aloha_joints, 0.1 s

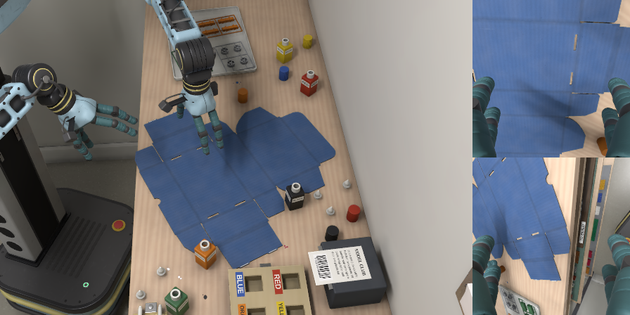R joints 19 43 -74 133 3 -78 -123, 329 -57 964, 49 22 -85, -78 -34 -53, 112, tips 19 -66 131, 19 66 131, -19 66 131, -19 -66 131. L joints 53 12 -67 69 52 -88 9, 507 51 947, -1 0 -100, -76 66 0, 112, tips 19 66 131, 19 -66 131, -19 -66 131, -19 66 131. Torso joints 864. Base. Camera 869 -771 1903, -20 61 -77, 95 31 0
[0.923, 0.217, -1.175, 1.207, 0.907, -1.538, 0.158, 1.00, 0.019, 0.066, 0.131, 0.019, -0.066, 0.131, -0.019, -0.066, 0.131, -0.019, 0.066, 0.131, 0.337, 0.742, -1.291, 2.326, 0.050, -1.353, -2.138, 1.00, 0.019, -0.066, 0.131, 0.019, 0.066, 0.131, -0.019, 0.066, 0.131, -0.019, -0.066, 0.131, 0.864, 0.000, 0.000, 0.000]

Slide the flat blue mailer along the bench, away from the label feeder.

[0.885, 0.157, -1.204, 1.071, 0.874, -1.437, 0.112, 1.00, 0.019, 0.066, 0.131, 0.019, -0.066, 0.131, -0.019, -0.066, 0.131, -0.019, 0.066, 0.131, 0.337, 0.742, -1.290, 2.326, 0.051, -1.352, -2.139, 1.00, 0.019, -0.066, 0.131, 0.019, 0.066, 0.131, -0.019, 0.066, 0.131, -0.019, -0.066, 0.131, 0.864, 0.000, 0.000, 0.000]
